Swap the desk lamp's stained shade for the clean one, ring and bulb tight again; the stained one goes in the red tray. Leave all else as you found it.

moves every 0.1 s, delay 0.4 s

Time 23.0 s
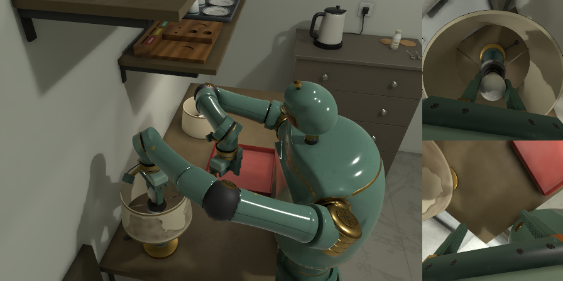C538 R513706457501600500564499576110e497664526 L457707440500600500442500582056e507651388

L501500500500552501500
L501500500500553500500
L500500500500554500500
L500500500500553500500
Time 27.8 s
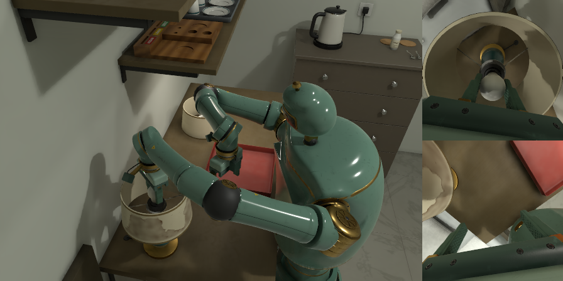C538 R513706457501600500564499576110e496665526 L457706440500600500442500581043e508650388

hold
hold
L501499500
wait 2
R501500500500510500460 L501487500
R501500500500523500500 L502475498
R501499500500535500500 L502468491500498500500e504491496
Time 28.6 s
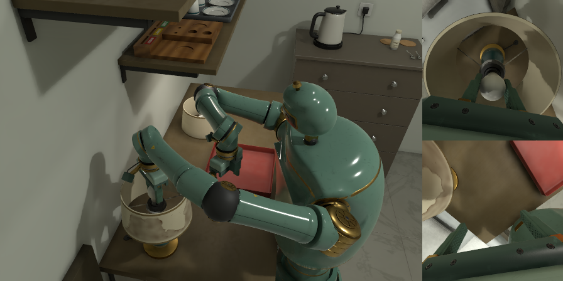C538 R513706457501600500564499576110e497665526 L457706440500600500442500581043e507651388

R500499500501544500500 L502467481500497500500
R500500499501548500500 L504469469500495500500
R501500499501549501500e497512496 L507471460500493500500
R501500500501549501500 L512477455500492499500
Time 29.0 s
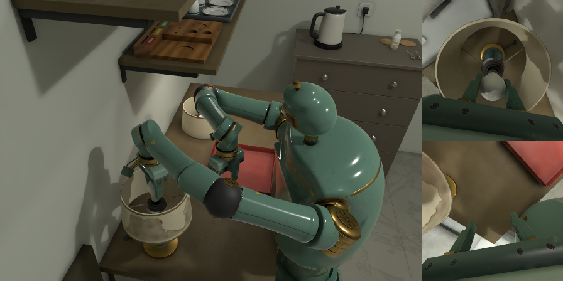C538 R513706457501600500581499559070e496666526 L458699439500600500441500581043e508649388

R501499500500549501500 L518486454499491499500
R500499500500549501500e498514495 L525498456499491499500
R501500500501549500500 L532507460500491499500
R501500500501549500500 L538513466500493499500
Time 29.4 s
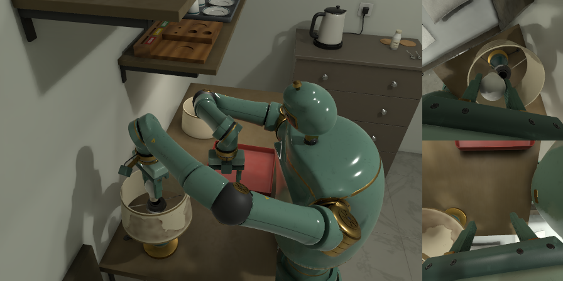C538 R513706457501600501599499490070e495670524 L460685424499600501434499576043e512643378

R500499499501549500500e499503498 L542514471499495499500
R493495498501548500500e500494499 L545510476
R485490495501548501500e500490498 L545507479e531499468
R475485491500549501500e501484496 L537504483
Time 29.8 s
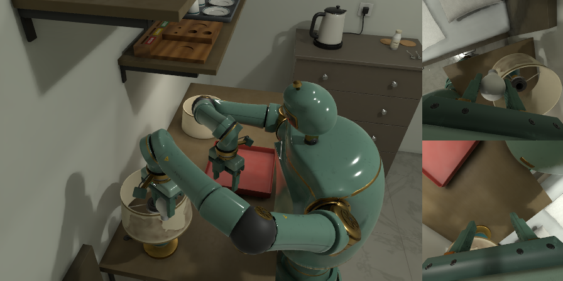C538 R513706457501600500565500424070e495676522 L472686406499600500425499566043e522639358

R467480488500549501500e501482493 L527500489
R462479487500549500500e502478490 L514500495
R460481486500548500500e502480488 L505500499
R458483486501549501500e503480485
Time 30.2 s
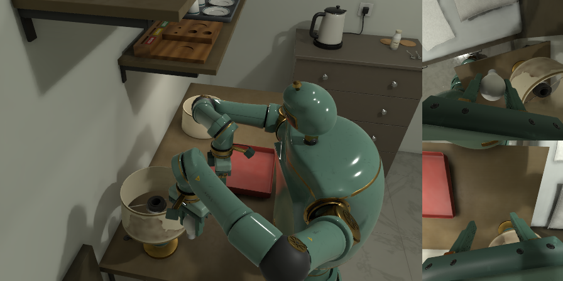C538 R508703455501600500496501400070e494675521 L490690396499600500423499564043e534640342

R457487487501549501500e503483483
R455491486500549501500e502489479
R454496486500549502500e502494476 L500500500
R455500487500548502500e502497473
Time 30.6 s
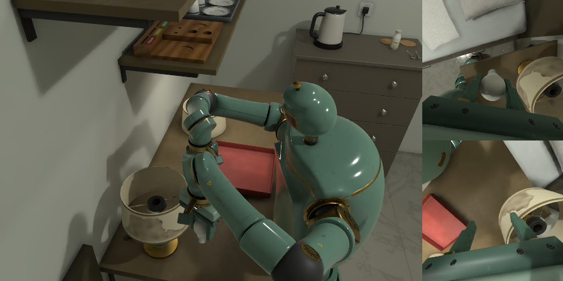C538 R491695449501600500429501430070e495666517 L495690394500600500423500564043e539640337

R458502489500547501500e503498471
R466503491500539501500e504498473
R476502494500527502500e503502480
R488501497500514502500e501503489
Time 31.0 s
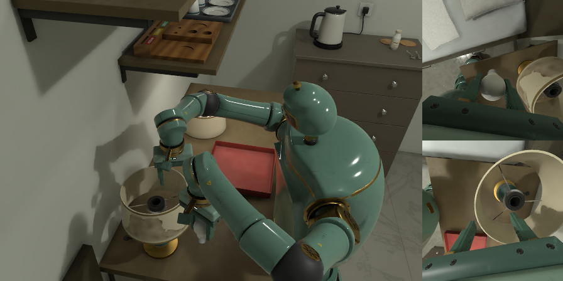C538 R471691443501600500400501497070e496660508 L495690394500600500423500564043e539640337

Re500502497
hold
hold
R501507502500501500500
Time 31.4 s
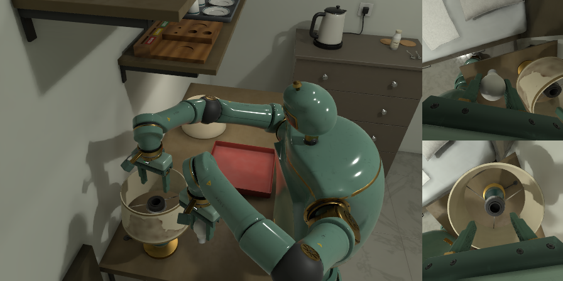C538 R458692440501600500412501548070e498660496 L495690394500600500423500564043e539640337

R500516504500503500500
R500525504500504500500
R500530503500505500500
R501531502500505500500
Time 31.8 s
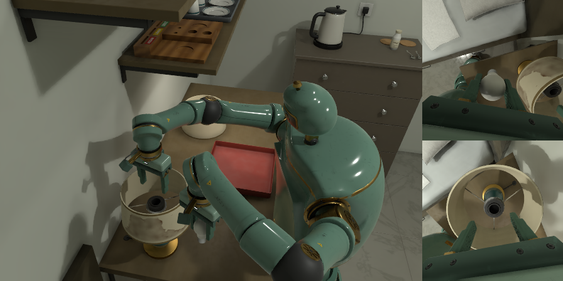C538 R458693440500600500413500549070e498660495 L495690394500600500423500564043e539640337

R501529500499503500500
R501523500499502500500
R501517500500501500500
R501509500
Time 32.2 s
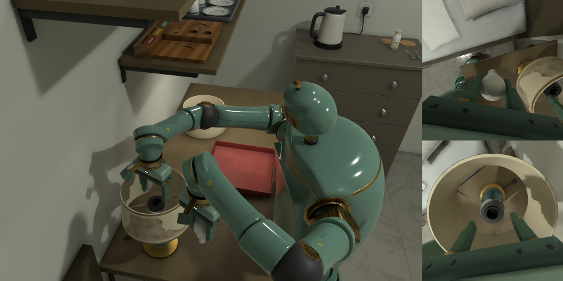C538 R457705441500600500416500555070e496668499 L495690394500600500423500564043e539640337

hold
hold
R501499500500500500470
hold
